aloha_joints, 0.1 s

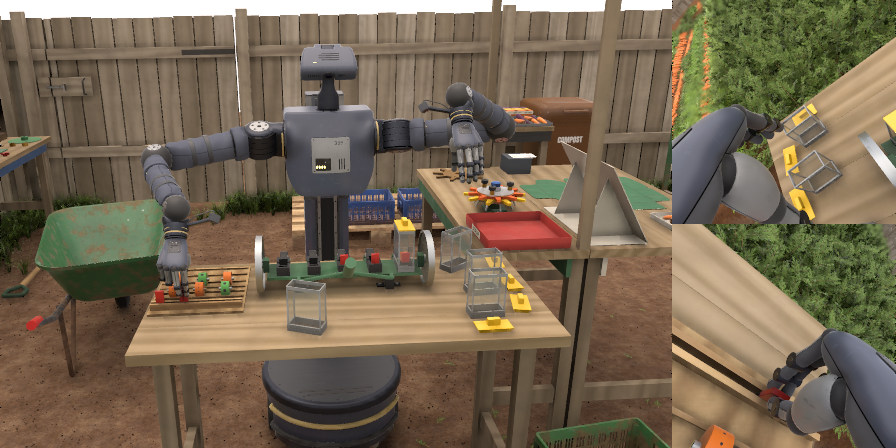R joints 70 76 -84 97 65 -44 32, 558 -435 49, 0 0 -100, 100 -2 0, 2, tips 15 36 124, 24 54 126, 7 54 124, -10 40 62, -21 40 56. L joints 109 76 -78 120 84 -87 42, 466 321 315, 0 0 -100, -100 4 0, 96, tips 15 12 123, 21 -106 124, 4 -106 125, -13 -107 122, -28 -104 102. Torso joints 651. Base. Camera 2091 -179 750, -94 9 -33, 10 99 -1
[1.906, 1.319, -1.363, 2.095, 1.471, -1.516, 0.738, 1.00, 0.015, 0.012, 0.123, 0.021, -0.106, 0.124, 0.004, -0.106, 0.125, -0.013, -0.107, 0.122, -0.028, -0.104, 0.102, 1.228, 1.326, -1.464, 1.693, 1.126, -0.776, 0.565, 0.03, 0.015, 0.036, 0.124, 0.024, 0.054, 0.126, 0.007, 0.054, 0.124, -0.010, 0.040, 0.062, -0.021, 0.040, 0.056, 0.651, 0.000, 0.000, 0.000]

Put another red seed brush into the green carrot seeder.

[1.906, 1.320, -1.363, 2.096, 1.471, -1.517, 0.739, 1.00, 0.015, 0.012, 0.123, 0.021, -0.106, 0.124, 0.004, -0.106, 0.125, -0.013, -0.107, 0.122, -0.028, -0.104, 0.102, 1.230, 1.330, -1.462, 1.698, 1.128, -0.781, 0.563, 0.00, 0.016, 0.049, 0.120, 0.022, 0.044, 0.123, 0.006, 0.050, 0.123, -0.010, 0.040, 0.059, -0.021, 0.040, 0.054, 0.651, 0.000, 0.000, 0.000]
